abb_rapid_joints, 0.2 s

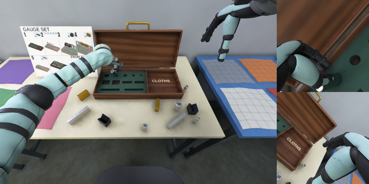R joints 121 85 -72 124 -118 105 -145, 423 -199 367, 0 0 -100, 100 0 0, 81, tips 13 -10 103, 18 89 104, 3 90 105. L joints 72 35 -52 69 64 -75 64, 683 134 74, 5 -1 -100, -100 8 -5, 15, tips 12 -25 104, 18 -52 106, 4 -52 106. Torso joints 237. Base. Head 0 43. Camera 145 0 517, 63 0 -77, 0 -100 0
T_ROB_R: MoveAbsJ [120.7,85.0,-71.9,124.0,-118.5,104.6,-145.2], vmax, fine, tool0;
T_ROB_R: g_MoveTo 80.6;
T_ROB_R: Set_thumb [12.6,-10.3,103.3];
T_ROB_R: Set_index [17.8,89.0,104.3];
T_ROB_R: Set_middle [3.4,89.6,105.3];
T_ROB_L: MoveAbsJ [72.0,35.4,-52.4,68.9,63.8,-74.6,64.0], vmax, fine, tool0;
T_ROB_L: g_MoveTo 14.7;
T_ROB_L: Set_thumb [12.5,-24.8,104.1];
T_ROB_L: Set_index [18.3,-51.8,106.4];
T_ROB_L: Set_middle [3.5,-52.4,105.6];
Set_torso [237.2];
Set_base [0.0,0.0,0.0];
Set_head [-0.1,43.0];

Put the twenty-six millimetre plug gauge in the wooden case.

T_ROB_L: MoveAbsJ [72.4,35.1,-52.3,68.8,64.0,-75.2,64.3], vmax, fine, tool0;
T_ROB_L: g_MoveTo 45.3;
T_ROB_L: Set_thumb [12.9,-9.7,104.3];
T_ROB_L: Set_index [17.3,-68.8,105.4];
T_ROB_L: Set_middle [3.5,-68.4,105.6];
Set_base [0.0,0.1,0.0];
